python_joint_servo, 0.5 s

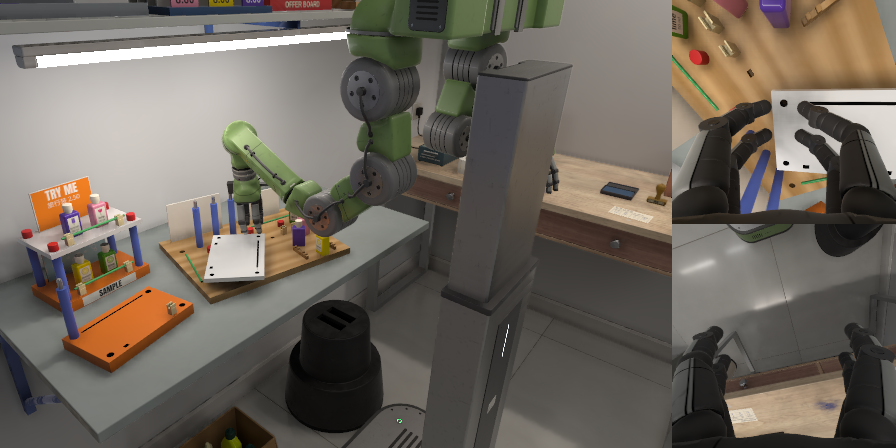R joints 100 -22 84 48 125 141 39, 10 -592 126, 0 0 -100, 97 -24 0, 126, tips 18 -74 147, 18 74 147, -18 74 147, -18 -74 147. L joints 2 -7 43 81 124 154 70, 488 173 92, 4 -14 -99, -68 72 -13, 27, tips 18 22 147, 18 -22 147, -18 -21 147, -18 21 147. Torso joints 828. Base. Camera -437 958 677, 57 -70 -44, -77 -64 2
right.servo_j([1.748, -0.391, 1.460, 0.845, 2.180, 2.469, 0.675])
right.gripper.move(0.126)
right.move_thumb(0.018, -0.074, 0.147)
right.move_index(0.018, 0.074, 0.147)
right.move_middle(-0.018, 0.074, 0.147)
right.move_ring(-0.018, -0.074, 0.147)
left.servo_j([0.030, -0.115, 0.745, 1.418, 2.166, 2.680, 1.228])
left.gripper.move(0.027)
left.move_thumb(0.018, 0.022, 0.147)
left.move_index(0.018, -0.022, 0.147)
left.move_middle(-0.018, -0.021, 0.147)
left.move_ring(-0.018, 0.021, 0.147)
torso.move(0.828)
base.move(0.000, 0.000, 0.000)

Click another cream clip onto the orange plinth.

right.servo_j([1.750, -0.395, 1.463, 0.847, 2.179, 2.471, 0.672])
left.servo_j([-0.278, 0.063, 0.548, 1.395, 2.024, 2.673, 2.048])
left.move_ring(-0.018, 0.022, 0.147)
